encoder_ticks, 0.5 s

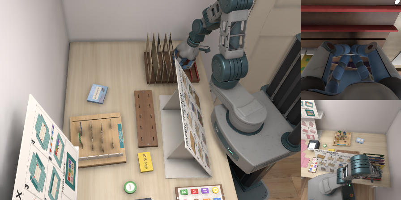R joints 81 17 16 142 -17 19 -119, 138 -434 843, 26 -9 -96, 87 46 19, 10, tips 0 -15 158, 14 0 158, 0 15 159, -15 0 158. Torso joints 589. Base. Camera 776 471 2017, -29 -52 -80, -91 40 7
2972,2244,2228,3660,1859,2265,689,10,0,-15,158,14,0,158,0,15,159,-15,0,158,589,0,0,2048

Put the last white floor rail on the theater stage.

2972,2244,2231,3659,1859,2262,690,0,0,1,149,-11,0,143,0,-11,144,9,0,144,588,0,0,2048
